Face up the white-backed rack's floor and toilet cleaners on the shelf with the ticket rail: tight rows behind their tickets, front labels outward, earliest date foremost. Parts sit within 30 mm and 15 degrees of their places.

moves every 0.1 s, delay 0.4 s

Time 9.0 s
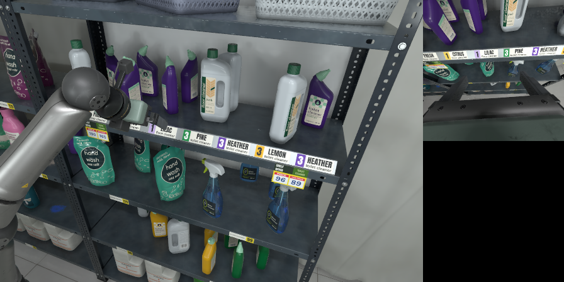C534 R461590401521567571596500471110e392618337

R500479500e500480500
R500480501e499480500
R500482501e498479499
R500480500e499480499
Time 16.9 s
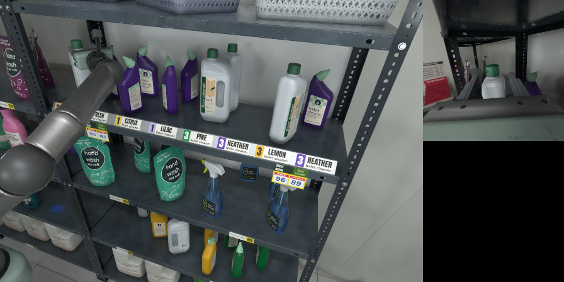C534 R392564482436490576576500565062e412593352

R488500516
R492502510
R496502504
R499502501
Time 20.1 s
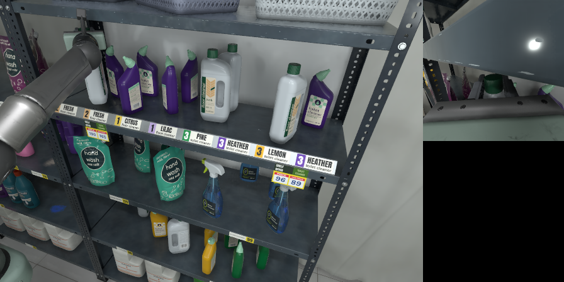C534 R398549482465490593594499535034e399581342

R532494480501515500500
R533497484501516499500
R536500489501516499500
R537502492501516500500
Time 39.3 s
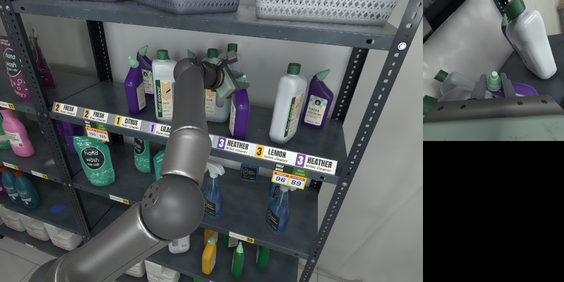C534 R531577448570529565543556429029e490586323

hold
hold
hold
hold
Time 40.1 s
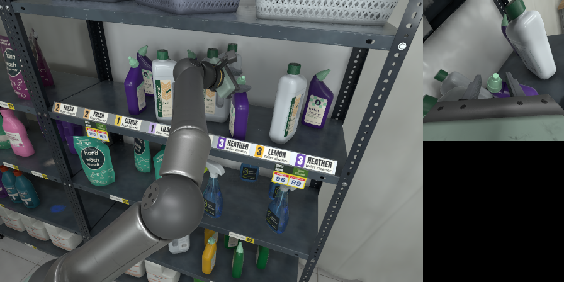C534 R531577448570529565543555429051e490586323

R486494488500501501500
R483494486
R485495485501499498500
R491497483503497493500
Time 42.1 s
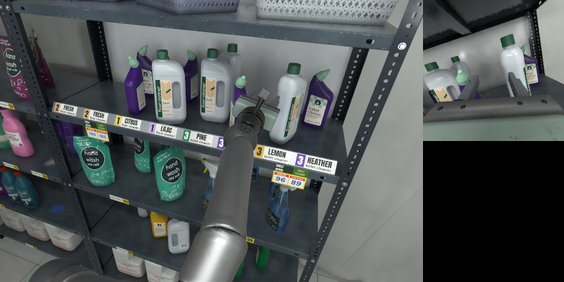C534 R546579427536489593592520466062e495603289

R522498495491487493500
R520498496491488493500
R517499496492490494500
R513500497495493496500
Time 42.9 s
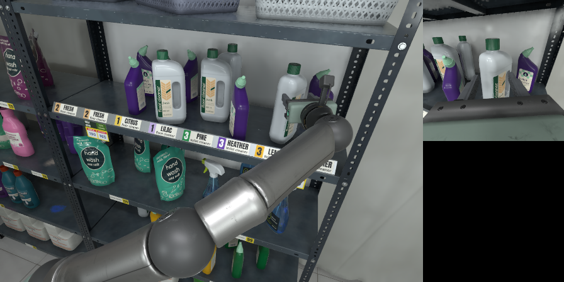C534 R566578422496509600600493504062e495593314

hold
R499499501499501501500
R498497500498504502500
R495495501496507505500
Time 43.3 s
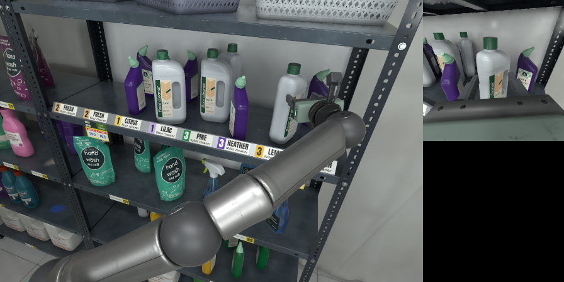C534 R568578422493512599599491508062e497595318

R492494503495510507500
R491493505494512508500
R491493504494514509500
R491493505494514509500
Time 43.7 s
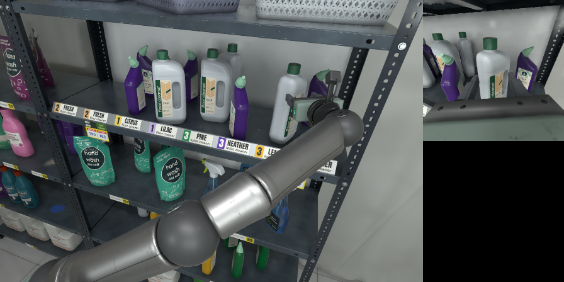C534 R567577422496513599600493505062e496593317

R490493505495514509500
R490494505496515509500
R490494505497515509500
R489494506497515509500
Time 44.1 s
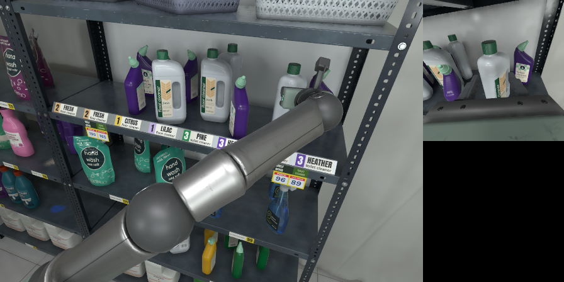C534 R563574423511522597599504487062e484582316

R489496506497515508500
R488496507498515508500
R488496508499516508500
R488497509500516507500
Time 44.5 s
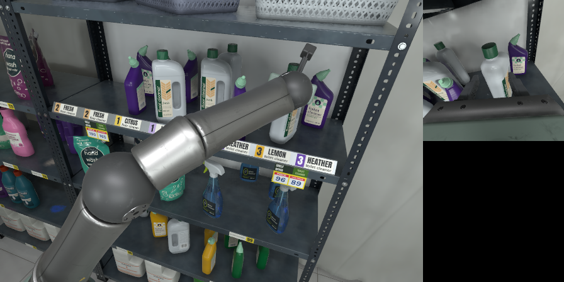C534 R559572425529531590592516465062e470571320

R487497510501516507500
R487498511501516507500
R486498513502517506500
R485499513503517506500
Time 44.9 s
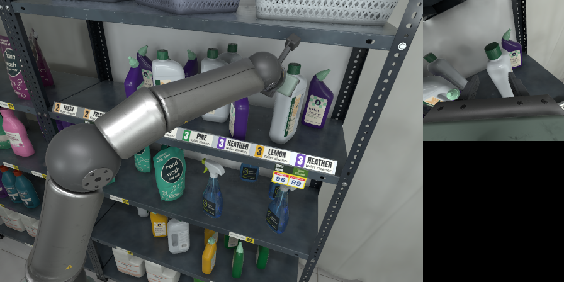C534 R554570428545539580578526444062e456564328

R485499513503516505500
R486501513503516504500
R484501513504516503500
R481501513505516502500
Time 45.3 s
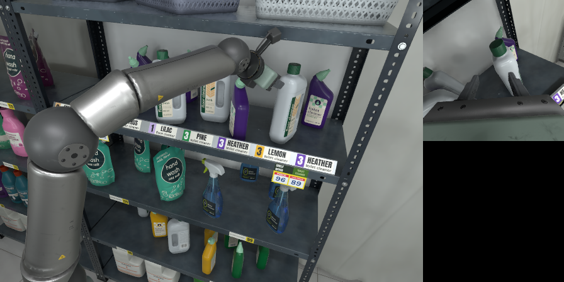C534 R548569433560543568559534427062e446562335

R478503512506517501500
R476504510507516500500
R474504506507514499500
R471504501507511497500
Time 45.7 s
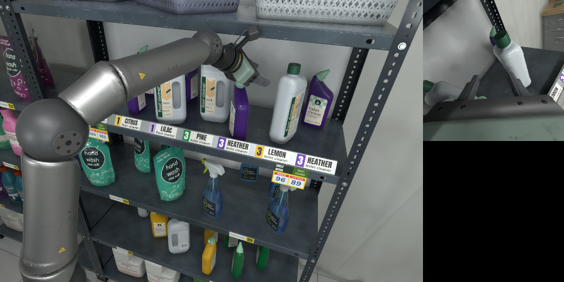C534 R540569439572544554537541417062e441561339

R468505498508507495500
R470505496507504495500
R476505495505502496500
R486504497503501498500
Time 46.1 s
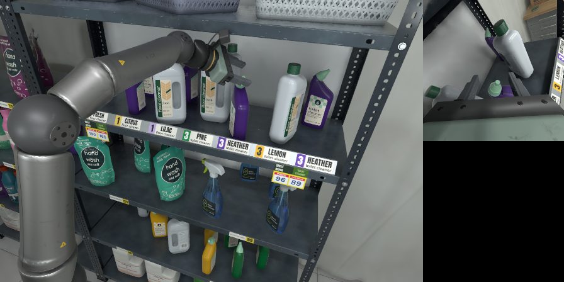C534 R529570443582540540517550415062e436561342

R494501499
hold
hold
R502500500
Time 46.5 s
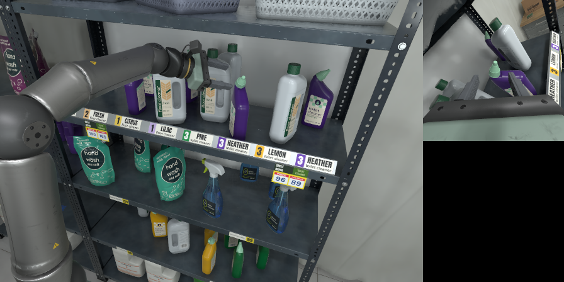C534 R517572441588530537515557419062e428559336

R510502502
R519504504500501500500
R526506507
R527507509
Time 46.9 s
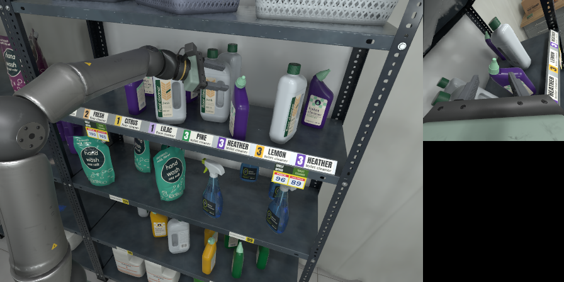C534 R515573440588529537515558420062e427559336

R524507509
R518507508
R510506505
R504504503
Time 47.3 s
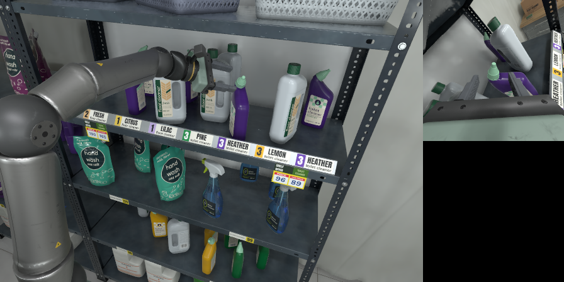C534 R522574442588529536514558420062e432560340

hold
hold
R500500500500500500460
R500500500500500500460
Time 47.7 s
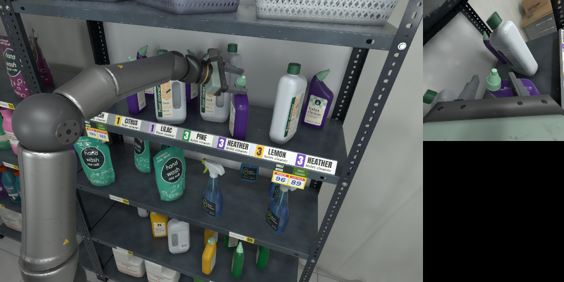C534 R531577446588529536514558420062e437561344

R500500500500500500460
R500501499500500500469
R500500500
R500495500
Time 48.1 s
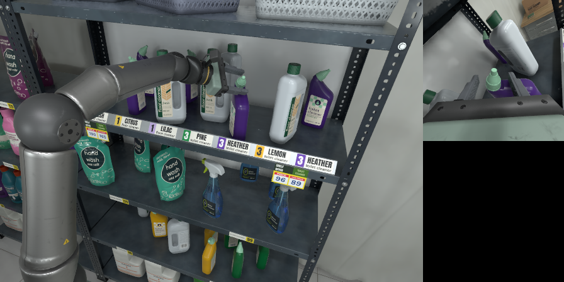C534 R531578446588529537514558420060e437561345

R500490500
R499490499
hold
R499496500
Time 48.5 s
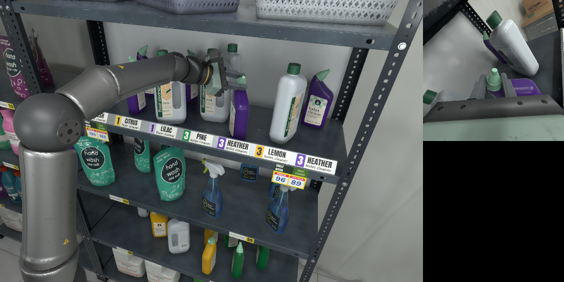C534 R531578447588529537514559420030e437561345

R500497500
hold
hold
hold
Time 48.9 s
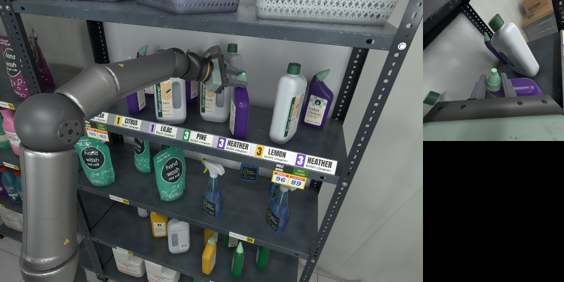C534 R531575446588530537514558420030e437561345

R500498501500498500500
R501496503500494500500
R502495505499491500500
R503495507499488500500
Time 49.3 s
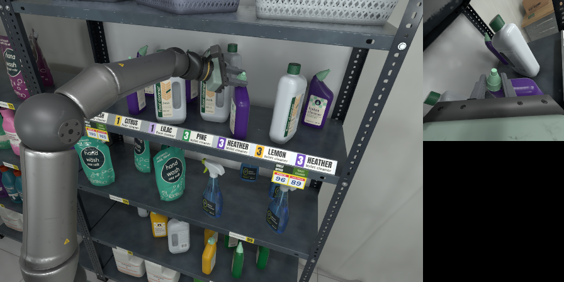C534 R531575447588529537514558420030e437561345

R504495510500485500500
R504494510500484500500
R504494510500484500500
R504495511500484500500
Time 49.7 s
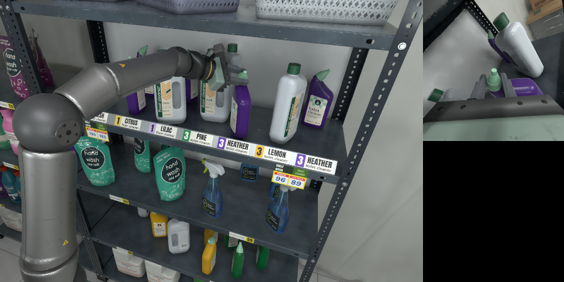C534 R531574448585530544520558421030e437561344

R504497511500484499500
R504498511500484499500
R504499512500484500500e534508489
R503501512500483500500e541512486
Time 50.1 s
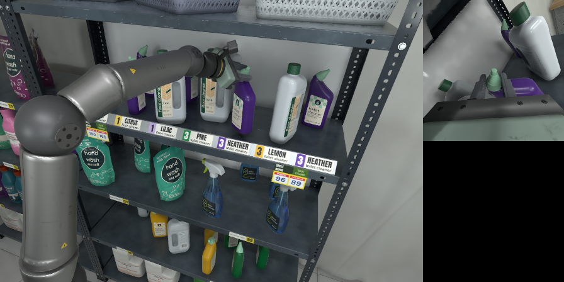C534 R533572453572531562538558428030e440561342

R503501511500483499500e544515485
R501501510500483499500e545518487
R501503510501482500500e545522490
R500504509501483500500e543525494
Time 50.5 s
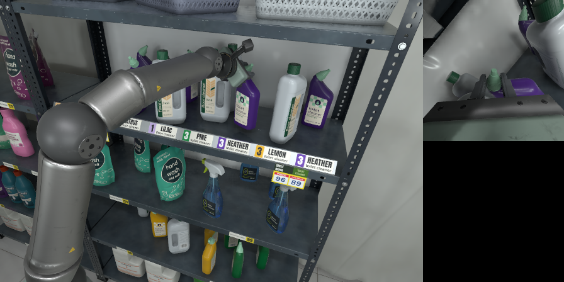C534 R535572458555531578554559439029e451564339

R500504508500484500500e537525498
R499503507500486499500e530522501
R498505505501490499500e522517501
R499506503501493500500e514513500
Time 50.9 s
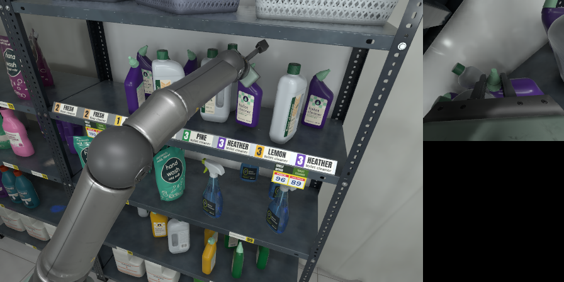C534 R536573463532530590568559456029e470572334

R499505501
R499505501
R499504500
hold
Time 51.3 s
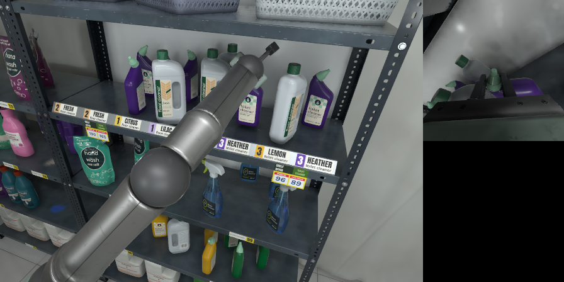C534 R536575466514530595576559471029e484581334

R500500499
hold
R500500500
hold
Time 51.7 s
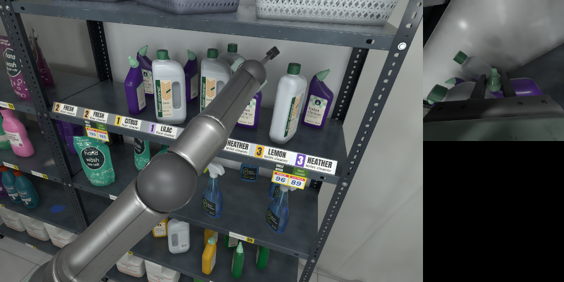C534 R535578466510529595576559473029e486583334

R500501500500500500522
hold
hold
hold
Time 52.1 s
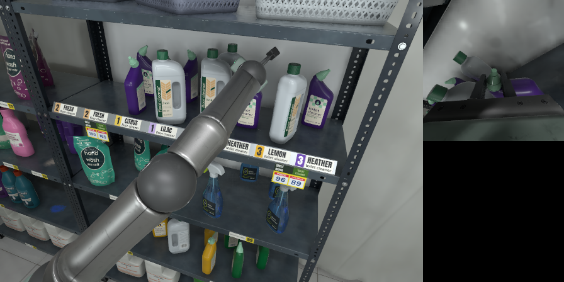C534 R535578466511529595576559473029e486583334

hold
R502498501
R503496500
R502495493
R498494485
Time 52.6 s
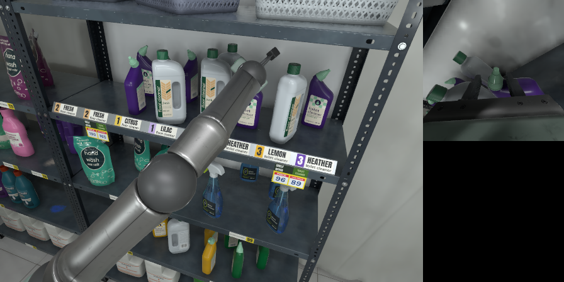C534 R535578466511529595576559473051e486583334

R496493479
R496492476
R501492474501505498500
R504492473502512495510
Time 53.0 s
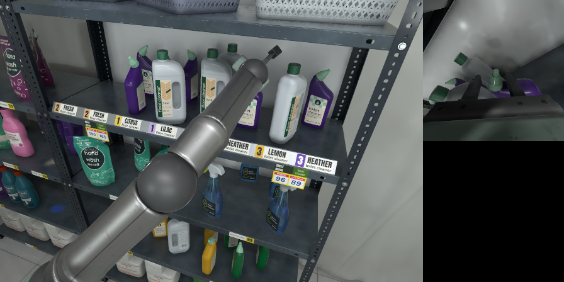C534 R536576464511529595576559473051e486583334

R506493476503515492500
R509496479504515491500
R512498480505513489500
R512497479505511487500
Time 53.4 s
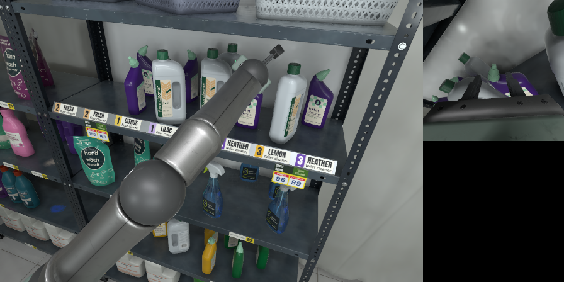C534 R536573453517528595576558470057e482579324

R512497479504509486500
R512498480504506485500
R510499483503503488500
R508499488502502492500
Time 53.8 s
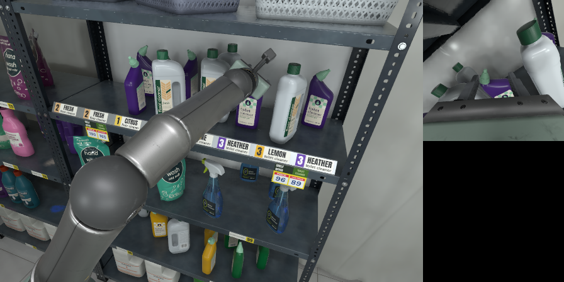C534 R541571444540516590576549457061e469571316

R503499495501501496500
hold
hold
hold
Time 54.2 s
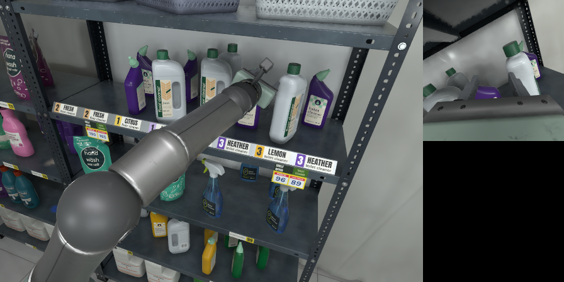C534 R546570435549502587581536453061e469572308

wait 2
B500505500
B500517500
B500532500
B500540500
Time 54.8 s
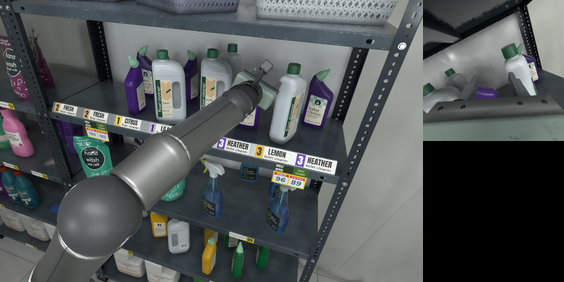C534 R546570435550501587581535453061e469573307

B500539501
B500527501
B500511500
R503501498500500500500
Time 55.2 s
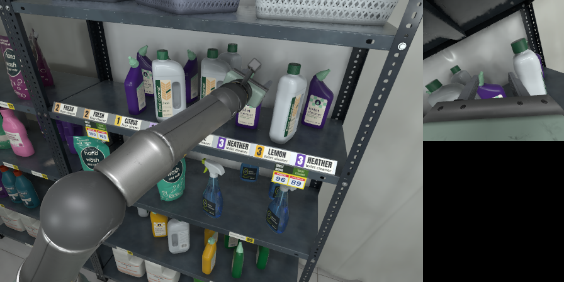C534 R537570438550501587581535453061e463573309

hold
hold
hold
hold
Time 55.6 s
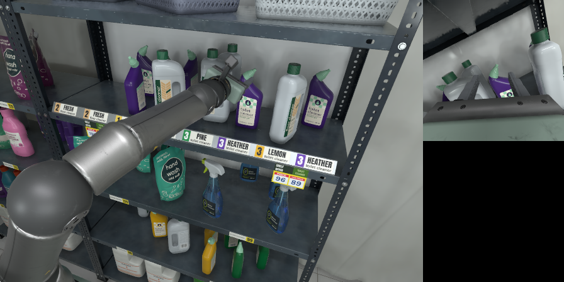C534 R527570442550501587581535453061e451573314

R506499496499499497500
R512497492499497494500
R521495486498495491500
R528493482496493488500
R535491480493493488500
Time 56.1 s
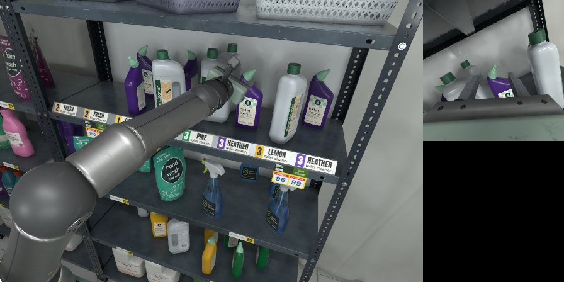C534 R528570441550501587581535453061e452573313

R539490480491495490500
R537490483490498493500
R535490486490501495500
R527492491491502497500
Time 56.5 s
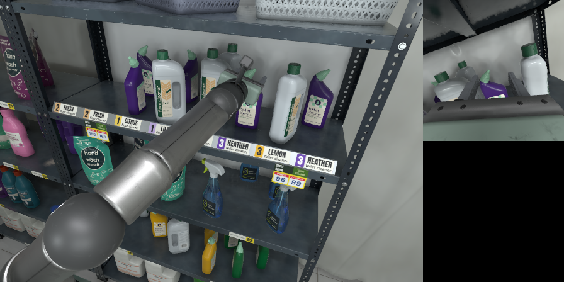C534 R537567436543497590588521458061e465584307

R519494494494502499500
R510496497497501499500
R503499499
hold
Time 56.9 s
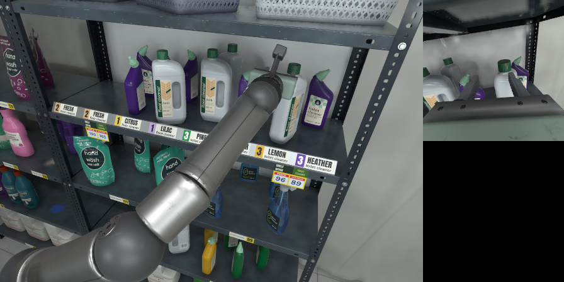C534 R554563429540505592592504460061e475593311

hold
hold
hold
hold
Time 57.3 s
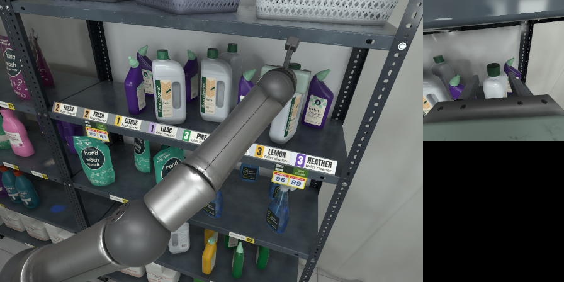C534 R559562427541510591591500459061e477593316

R501500501
hold
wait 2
R504499509
R509499518
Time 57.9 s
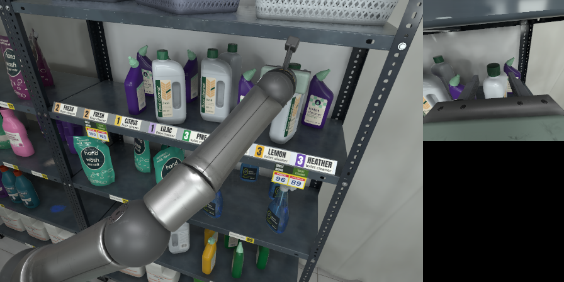C534 R560562427541510591591500459061e477593316

R512500525
R513501525
R512503523500500500500
R510504519
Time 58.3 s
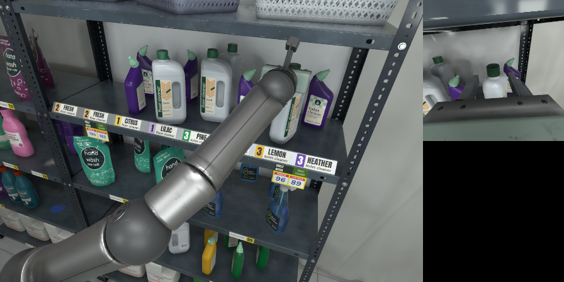C534 R560561429541510591591500459061e477593319

R506504511
R502504505
hold
hold
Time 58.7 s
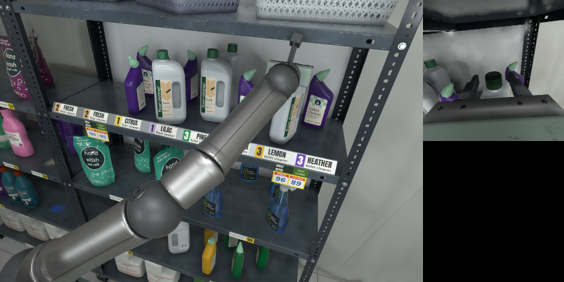C534 R565562440541510591591500459061e481596333

hold
R500500500500500500460
R500500500500500500460
R500500500500500500460
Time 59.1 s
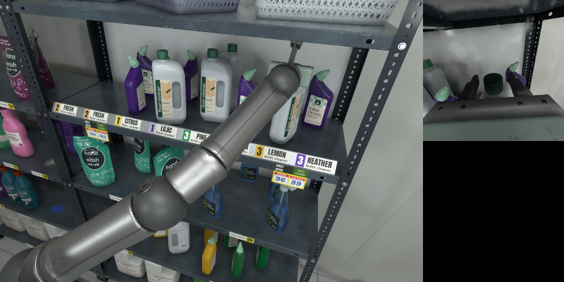C534 R567564443541510591591500459061e482598336

R500500500500500500490
R500497500500500500490
R500491500500500500490
R500488500
R498490499
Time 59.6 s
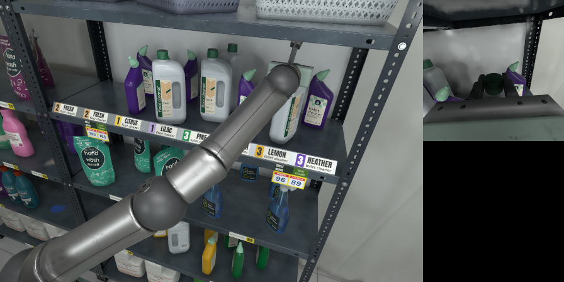C534 R567564443541510591591500459035e482598336

R499494498
hold
hold
hold
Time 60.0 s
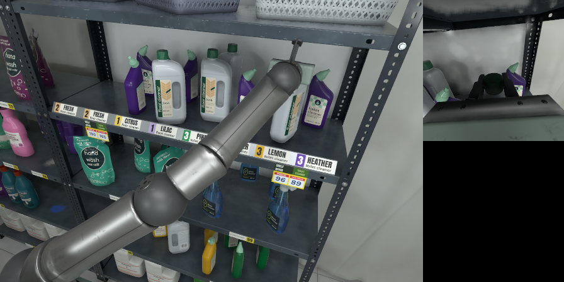C534 R567562443541511591591500459035e481597339

R499498500
hold
hold
R498496500500502500500
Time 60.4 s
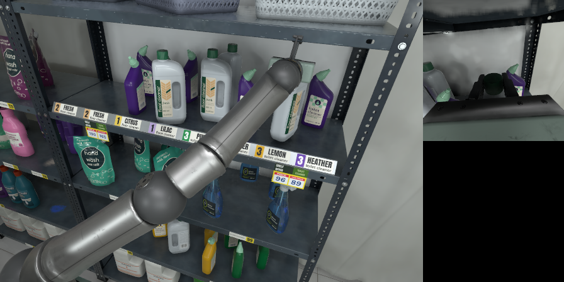C534 R567561443541511591591500459035e481597339

R496495500500505500500
R493493500500509500500
R492493500499512501500
R489493500498514501500
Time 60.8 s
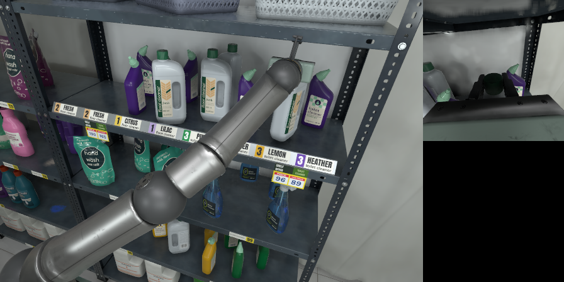C534 R567561443541511591591500459035e481597339

R486493500498516501500
R484494498499517500500
R482496497499517500500
R480498496499516500500
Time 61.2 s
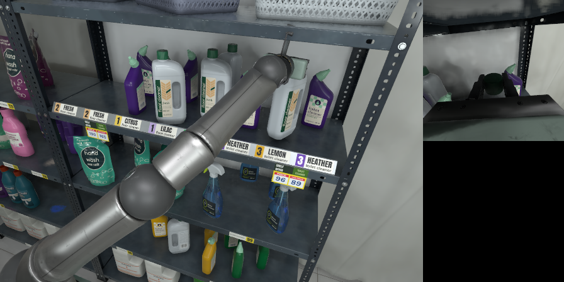C534 R565559443552512585585500448035e475589337

R478498495499516500500
R478500494500514499500
R480501495501512499500
R484503496502510499500
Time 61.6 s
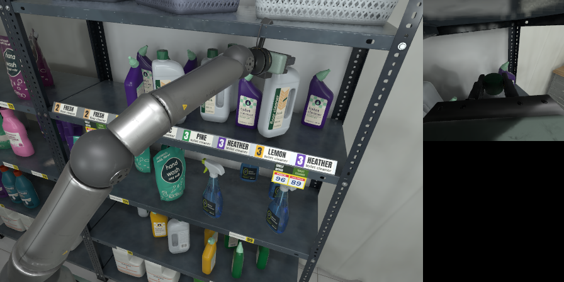C534 R558558443571514569570500428035e455573341

R487503498502507498500e483495505
R491505498502505498500
R494506498501504499500
R497505500
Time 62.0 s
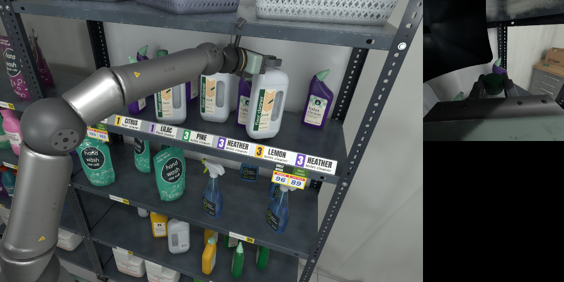C534 R549559441584514552553499415035e434565349

R499503500
R500502499501500499500
R499501500
hold
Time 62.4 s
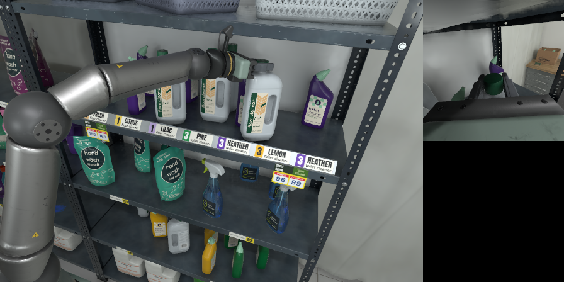C534 R545562440589511545545500411035e428563350

hold
hold
hold
R500499499
